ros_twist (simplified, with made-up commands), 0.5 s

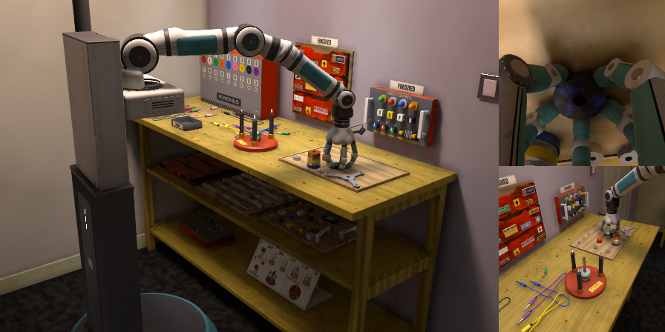R 718 -252 23, 0 0 -100, -86 -51 0, 43, tips 0 -35 147, 30 -10 147, 17 23 147, -16 21 146, -30 -10 147. Base. Camera -574 -1649 704, 51 79 -35, 84 -54 1

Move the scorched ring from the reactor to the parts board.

twist: {linear: {x: 0.000, y: 0.000, z: 0.000}, angular: {x: 0.00, y: 0.00, z: 0.00}}
gripper: {position: 0.062}
thumb: {thumb_x: 0.000, thumb_y: -0.012, thumb_z: 0.000}
index: {index_x: 0.018, index_y: -0.006, index_z: 0.000}
middle: {middle_x: 0.014, middle_y: 0.016, middle_z: 0.001}
ring: {ring_x: -0.015, ring_y: 0.018, ring_z: 0.001}
little: {little_x: -0.019, little_y: -0.007, little_z: 0.000}
cmd_vel: {linear: {x: 0.000, y: 0.000}, angular: {z: 0.000}}
